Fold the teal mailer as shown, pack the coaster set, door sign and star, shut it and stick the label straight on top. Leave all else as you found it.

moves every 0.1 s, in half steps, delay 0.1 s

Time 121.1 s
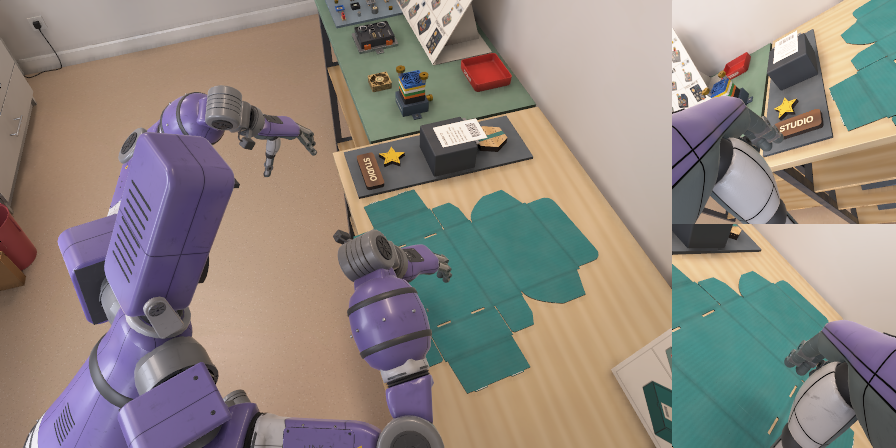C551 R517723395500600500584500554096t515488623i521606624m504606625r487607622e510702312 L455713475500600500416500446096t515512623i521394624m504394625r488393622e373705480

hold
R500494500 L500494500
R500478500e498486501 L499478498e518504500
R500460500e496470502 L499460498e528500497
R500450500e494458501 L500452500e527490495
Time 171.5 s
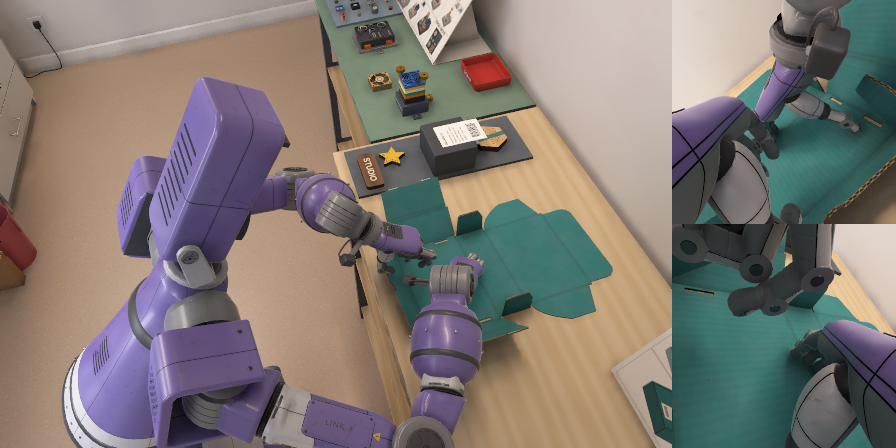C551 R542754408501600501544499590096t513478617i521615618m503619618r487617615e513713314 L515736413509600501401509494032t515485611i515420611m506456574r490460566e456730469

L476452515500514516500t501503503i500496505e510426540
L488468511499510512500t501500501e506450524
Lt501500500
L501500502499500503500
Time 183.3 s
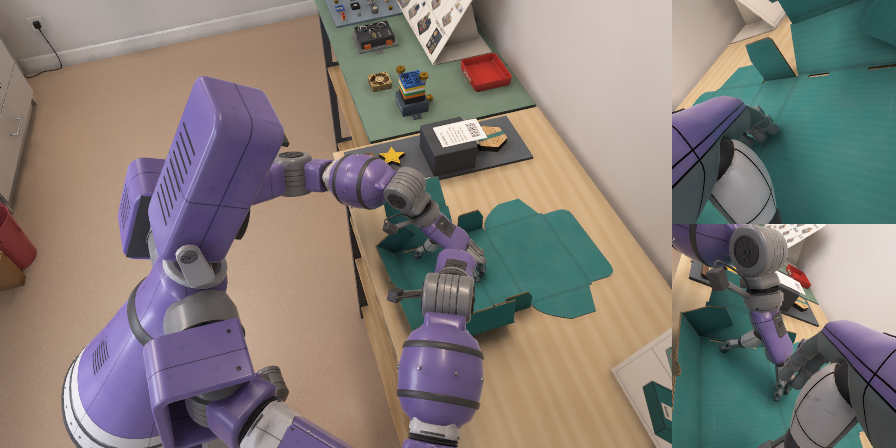C551 R531718388504599511534489593063t515508624i521586625m504586625r487586622e506696292 L539754425502600499412502548096t515523617i521383618m504383618r488383615e455723474

R457530539492558506500 Lm500500501
R459538547492558506500 Lt500499500
R467540545494554506500
R480528531497534504500e519500562
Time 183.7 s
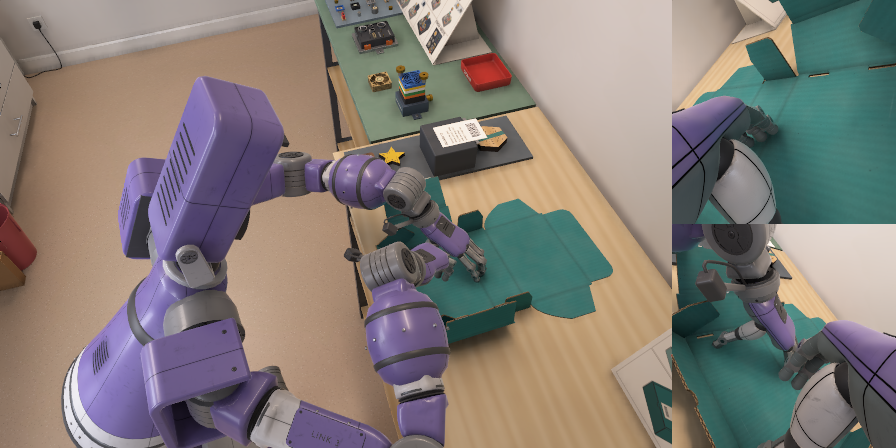C551 R521723396502600502570498571063t515508624i521586625m504586625r487586622e513695305 L539754425502600499412502548096t515523617i521383618m504383618r488383615e455723474

Lm500500502
Lm499500502
hold
R503500501500500500500
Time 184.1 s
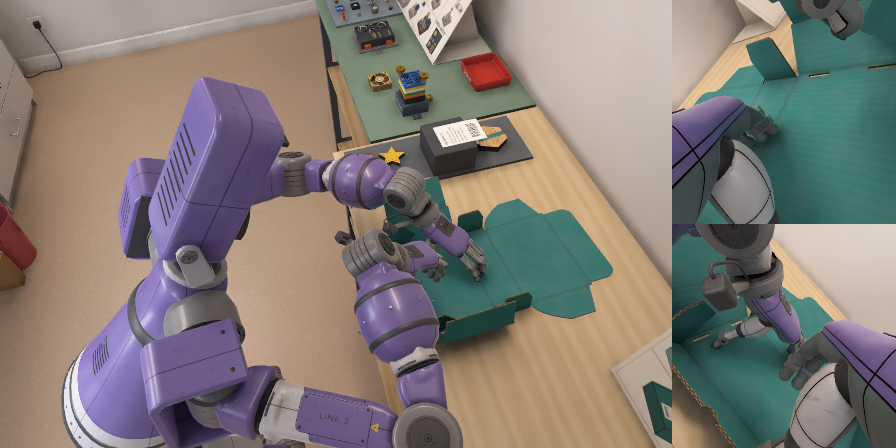C551 R518727400501600500580499560063t515508624i521586625m504586625r487586622e515695313 L539754425502600499412502548096t515523617i521383618m504383619r488383615e455723475

hold
R496510500
R486526499
R486542499500502500500
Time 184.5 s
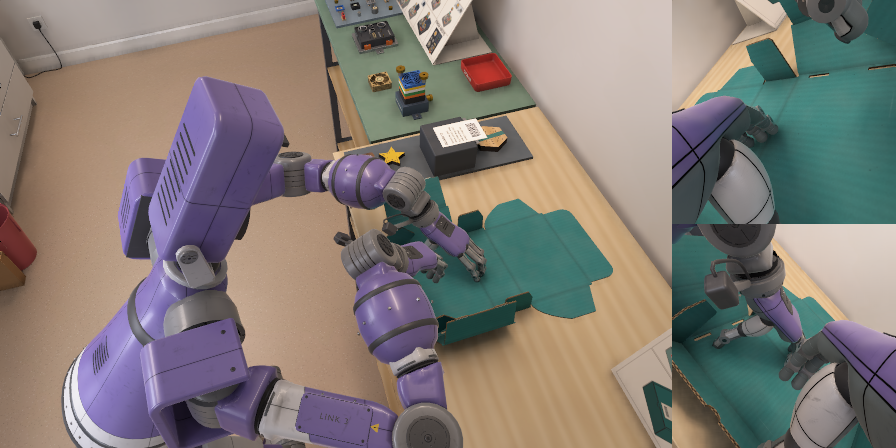C551 R517727400501600500580499560063t515508624i521586625m504586625r487586622e515696313 L539754425502600499412502548096t515523617i521383618m504383619r488383615e455723475

R496554500
R503560501
R505560502
R515548503 Lt499500501
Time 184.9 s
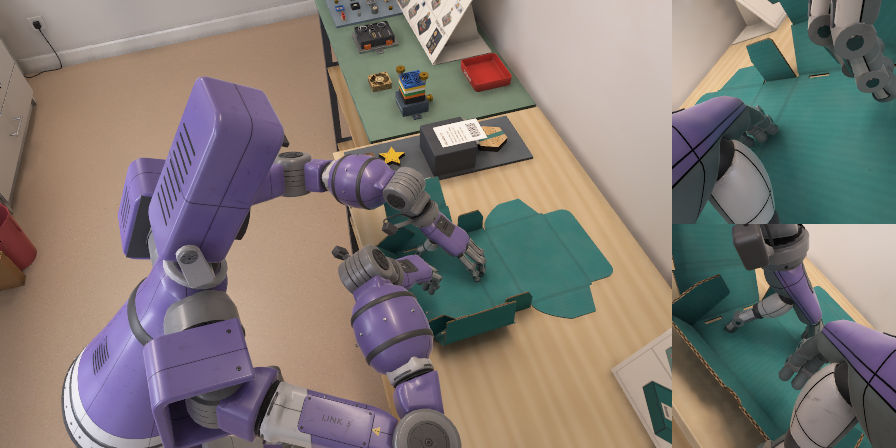C551 R516738400501600500581499559063t515508624i521586625m504586625r487586622e515702312 L539754425502600499412502548096t515523617i521383618m504383619r488383615e455723475

R530524509
R543504513496500505500e505490509 Lm499499500
R544496515490500512500e509478522
R541496512486500521500
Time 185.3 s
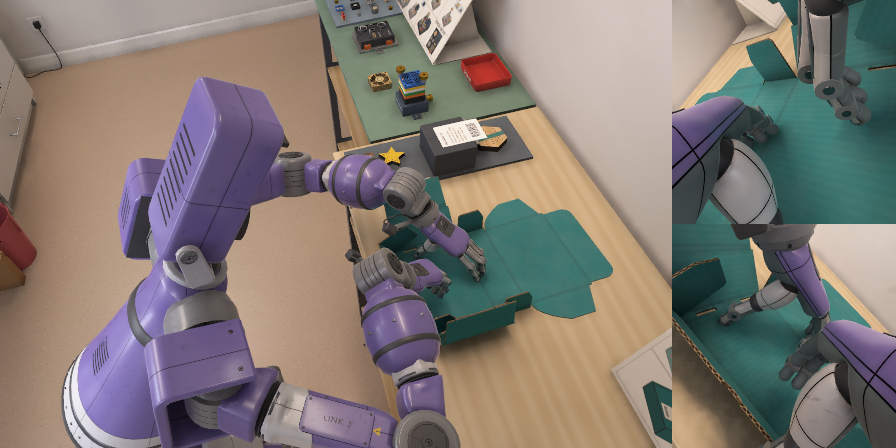C551 R522744401498600498581503559065t515506624i521586625m504586625r487586622e514704313 L539754425502600499412502548096t515524617i521383618m504383619r488383615e455723475

R532498510482500526500 Lm500499500
R523506508479500529500t500503500 Lt499498500
R510516506477500530500t499504500
R501522502479500529500 Lt500498500
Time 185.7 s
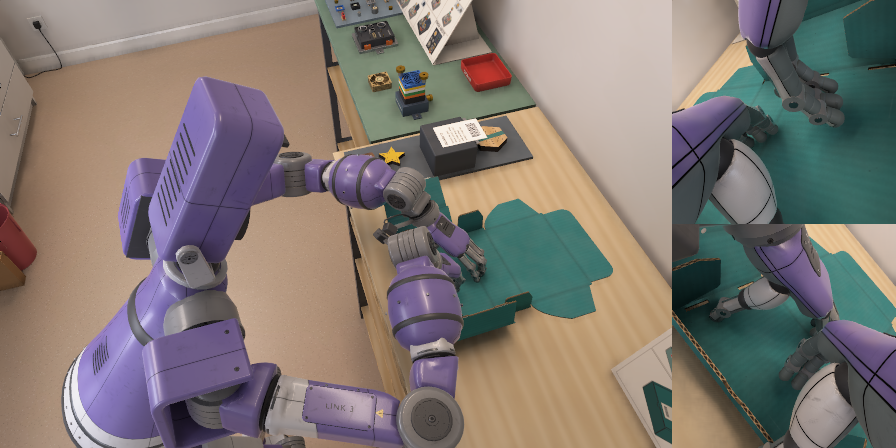C551 R526744403482597486579523557065t515506624i521586625m504586625r487586622e516701320 L539754425502600499412502548096t515523617i521383618m504383619r488383615e456723474

R498526501479500529500t500505500 Lm500499501
R500530500484500522500
R503530501t500505501
R504530500t500507501
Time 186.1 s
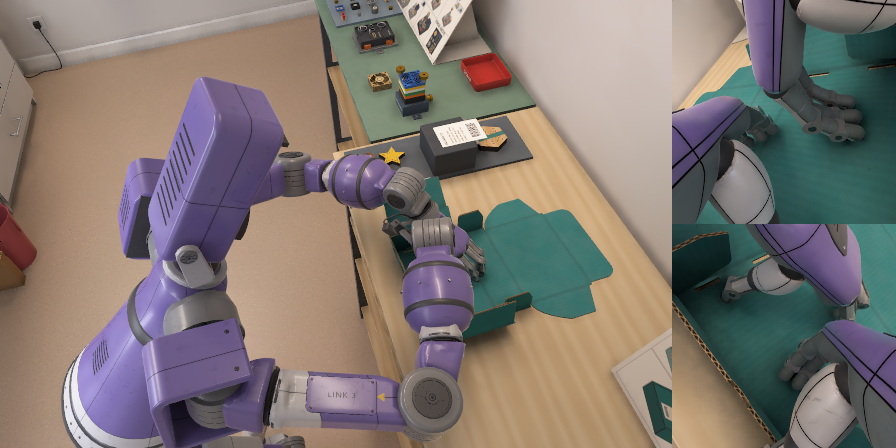C551 R525748403462589473571546552066t515505624i521585625m504586625r487586622e517702328 L539754425502600499412502548096t515523617i521383618m504382619r488383615e455723475

R501530497498500501500t500508501
R500530496t500508501i500504501 Lm500500501
R497530495t500508500i500506501m500504500 Lt501500500
Ri500508501m500506501
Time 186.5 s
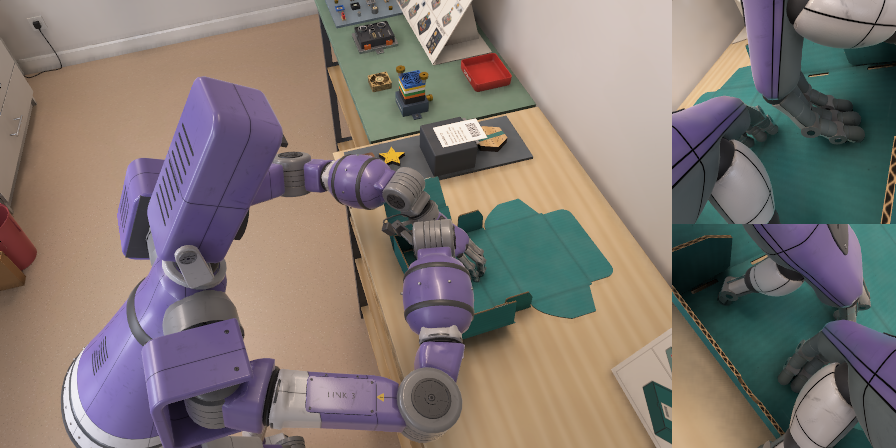C551 R526749403463589474572545553060t515507625i521580624m504582625r487586622e517702328 L539754425502600500412502548096t515522617i521383618m504382619r488383615e455723475

Rt500507500i500509501m500507501
Ri500511501m500507501 Lm500501501
Rt500504500i500512501m500508501 L501502502t503506497i500495496m500495497r500495496
Ri500513501m500509501 L503480501t503510494i500492494m500493495r500493494
